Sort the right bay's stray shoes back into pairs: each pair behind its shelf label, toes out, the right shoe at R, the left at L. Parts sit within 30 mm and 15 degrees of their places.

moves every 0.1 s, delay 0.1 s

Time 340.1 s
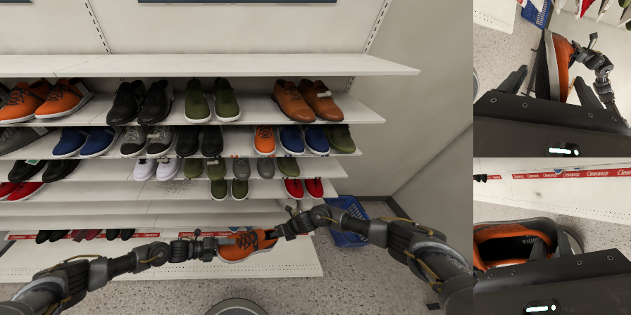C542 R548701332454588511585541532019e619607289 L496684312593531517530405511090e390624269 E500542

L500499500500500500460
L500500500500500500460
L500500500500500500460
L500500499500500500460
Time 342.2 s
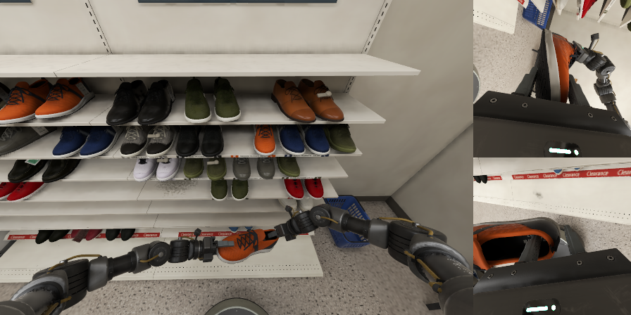C542 R548701332454588511586541531045e619607289 L496684313593533517531406512054e390624270 E500542

R516471497
R521460495
R522457496500501501506
R520460500499504502500
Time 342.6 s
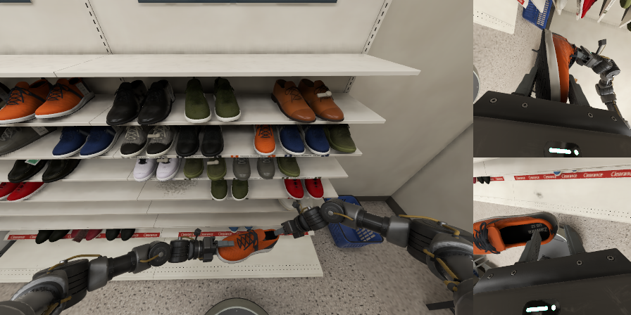C542 R554688331454588511586541531045e627601287 L496684313593533517531406512054e390624270 E500542

R516469506498510505524
R511478515497517509500
R507485521496523512530
R507486526496527514500
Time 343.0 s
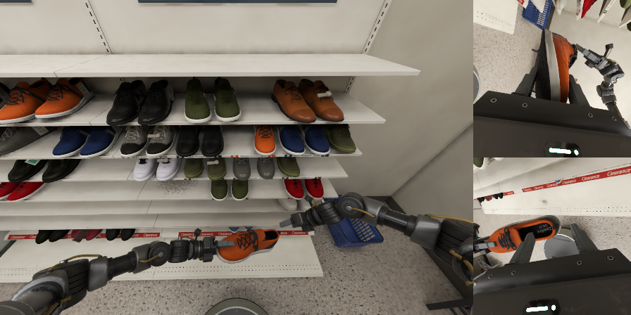C542 R560676335449584517586549514076e636594283 L496684313593533517531406512054e390624270 E500542

R509485527496528515521
R511483528496528516500
R514482528496528517506
R516482528496528517500
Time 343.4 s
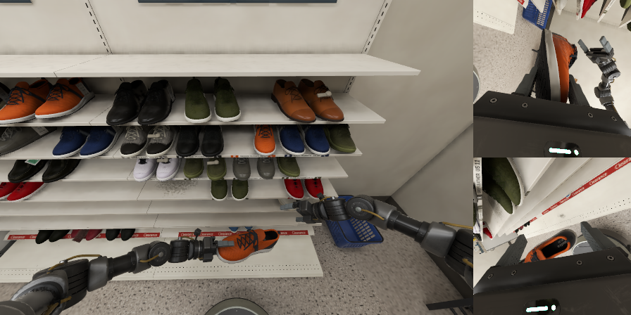C542 R564670346442574534572566478110e639595277 L496684313593533517531406512054e390624270 E500542

R519481527495528518500 L504494499502499498500
R521480527496527519500 L512486499505498495500
R523479526496526519500 L524475497509496492500
R525478525496526520500 L535462496512493488500
